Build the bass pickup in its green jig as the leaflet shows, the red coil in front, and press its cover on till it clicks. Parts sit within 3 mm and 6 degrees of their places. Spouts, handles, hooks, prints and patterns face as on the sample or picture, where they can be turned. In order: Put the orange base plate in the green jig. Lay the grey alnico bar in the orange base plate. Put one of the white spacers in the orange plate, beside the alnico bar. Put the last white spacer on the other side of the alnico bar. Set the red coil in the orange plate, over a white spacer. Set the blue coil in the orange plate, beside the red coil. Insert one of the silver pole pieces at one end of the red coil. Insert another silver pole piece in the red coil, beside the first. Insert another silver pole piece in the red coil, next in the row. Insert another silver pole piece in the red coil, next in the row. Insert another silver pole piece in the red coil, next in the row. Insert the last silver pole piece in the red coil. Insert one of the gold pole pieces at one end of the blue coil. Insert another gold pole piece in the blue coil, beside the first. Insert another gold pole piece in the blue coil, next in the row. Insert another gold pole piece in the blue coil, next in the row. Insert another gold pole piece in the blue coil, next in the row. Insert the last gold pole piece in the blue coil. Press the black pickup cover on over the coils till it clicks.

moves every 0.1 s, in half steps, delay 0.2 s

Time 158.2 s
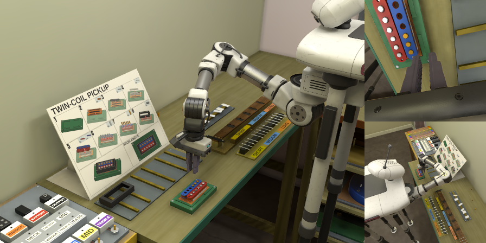C527 R516709574501600500416501555013e544636658

R494500617
R496500617
R496500617
R494500617
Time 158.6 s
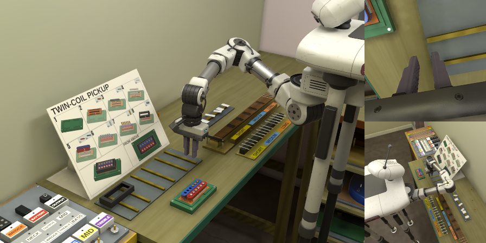C527 R515708598501600500416501555021e560637675

R494500617
R494502617
R494502617
R494500617
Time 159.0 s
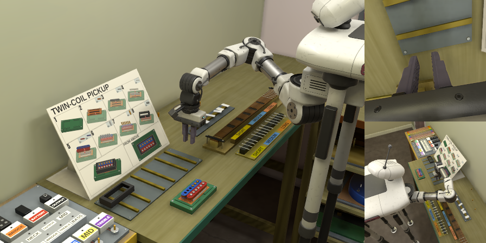C527 R514708626501600499416501555021e580640688

R494500617
R494500617
R494500617
R496500617
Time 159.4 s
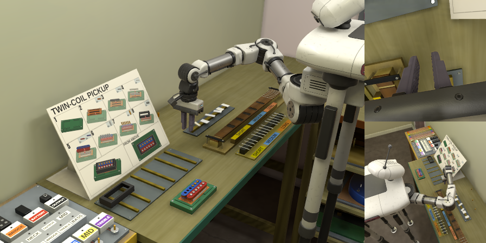C527 R512708650501600499416501555021e593643693

R496500617
R494500617
R494500617
R494502617
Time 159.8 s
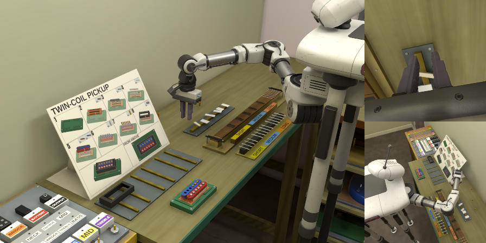C527 R512708671501600499416501555021e598645694

R494502617501500502500
R494502617
R495506613
R495514605
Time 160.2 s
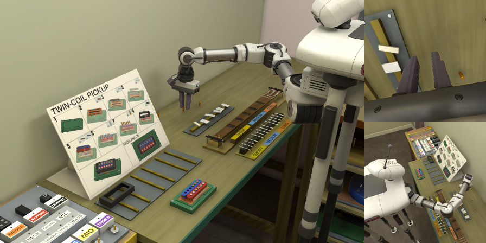C527 R510709696501600499416501555021e600647695

R495526584
R495536561
R496536532
R499530513
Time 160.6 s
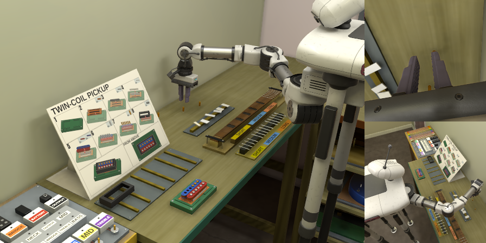C527 R510711717501600499416501555021e597651695

hold
R500506500
hold
hold
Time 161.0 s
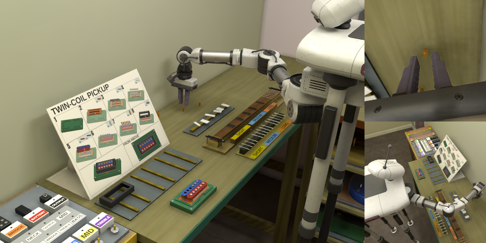C527 R509717722501600499416501555021e595655696

hold
R499510498
R499518498
R500520500
R500514500
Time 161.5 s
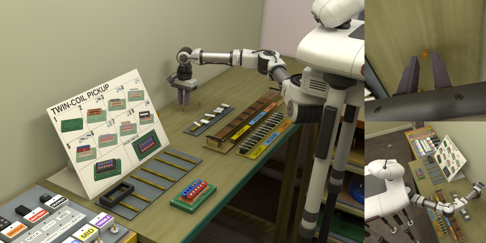C527 R509719722501600499416501555021e595655696

hold
hold
R500500500500500500479
hold
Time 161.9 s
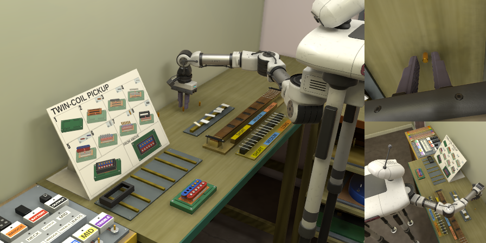C527 R509721722501600499416501555021e595656696

hold
hold
hold
hold
R500496500
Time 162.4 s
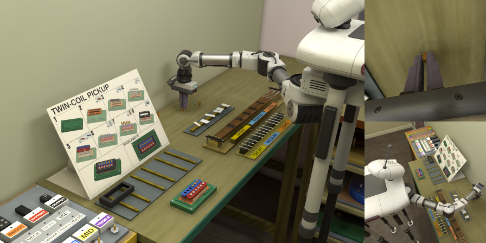C527 R509721722501600499416501555006e595657696

R500484500
R499466498
R501440487
R502424468
R502432435
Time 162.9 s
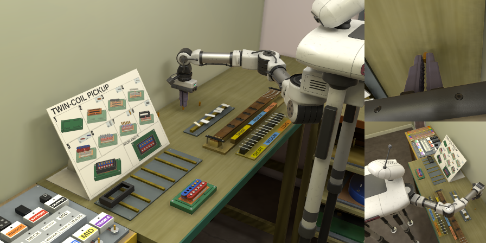C527 R509718721501600499416501555006e595655696

R503454408
R504476389500500500500
R505490385
R504498383
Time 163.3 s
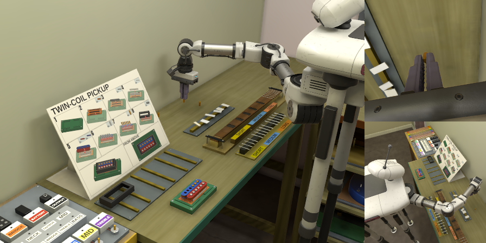C527 R509705710500600500416500555006e598647695

R504502383
R502502384
R503500385
R504500383
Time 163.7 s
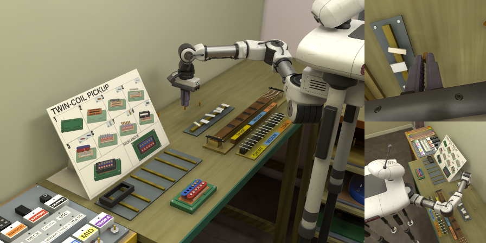C527 R510704686500600500416500555006e600643694

R504500383
R504500383
R503500385
R503500385
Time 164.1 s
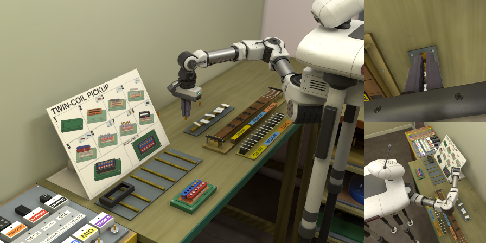C527 R511704661500600500416500555006e596640693

R503500385
R505500385
R504500383
R504500383
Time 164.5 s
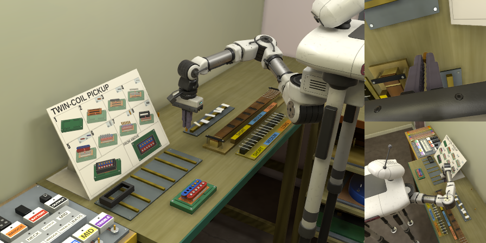C527 R512704638500600500416500555006e585637689

R503500385
R503500385e421498452
R505500385e415526452
R505500385e415528446
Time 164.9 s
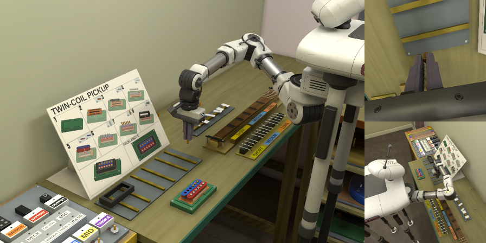C527 R512704613500600501416500555006e571634681

R503500385
R502498384
R505500385
R504504389
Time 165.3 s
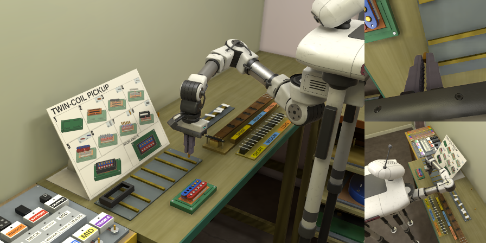C527 R513704586500600501416500555006e550637665

R504508396
R502514413
R503520433
R502524460
